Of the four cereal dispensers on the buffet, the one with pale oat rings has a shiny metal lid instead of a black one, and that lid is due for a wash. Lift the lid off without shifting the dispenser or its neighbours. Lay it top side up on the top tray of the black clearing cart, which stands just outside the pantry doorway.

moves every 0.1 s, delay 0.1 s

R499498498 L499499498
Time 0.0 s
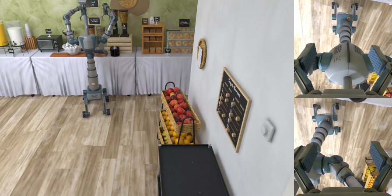C530 R335696999499600499598501517096e374680999 L254694999501600499598500518096e203672999

B500500494
B500500479
B500501462
B500501453
R500499498 B500500454
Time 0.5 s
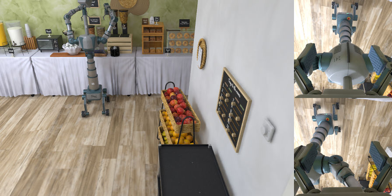C530 R344695999499600499600501508096e377680999 L261694999500600499600500509096e205672999

B500500467
hold
hold
hold
hold
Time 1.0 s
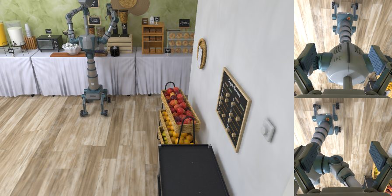C530 R350696999499600499600501502096e378680999 L266694999500600499600500503096e207672999

hold
hold
hold
hold
hold
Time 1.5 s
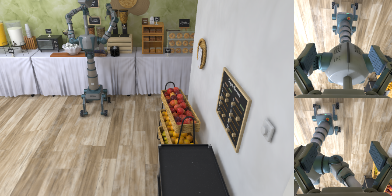C530 R349696999499600499600501502096e378680999 L266694999500600499600500503096e207672999

hold
R507509495502500501470e516509497 L499501504502500499470
R516520491504501502500e530518490 L501504511504499498500
R525530487505501503500 L503507517505499497500
R531535485505501503500 L504508520506499497500
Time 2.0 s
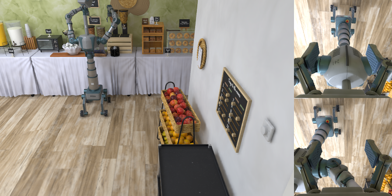C530 R356704999497600504600503501066e390687999 L267697999503600504600497504071e207673999

R532537485506502503500 L504509522506499497500
R531538485506502503500 L503509522507499497500
R531538485506501504500 L502509522507499497500e494507514
R530537485506501503500e534552482 L501508522507499496500
R530537486505502503500e527552480 L501508522507499496500
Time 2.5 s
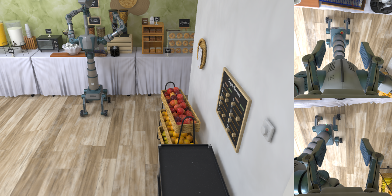C530 R372724999491598515600510499066e408707999 L269702999508599514600492505066e205675999

R528537486505502503500e524561489 L501508521506499496500
R518530493504501502500e518556501 L501507516505499497500
R509523502503501501500e510539506 L501505513504499498500
R505520505502501500500e505525503 L499504511504499498500
R502518506502500500500e503516497 L499503511504500498500
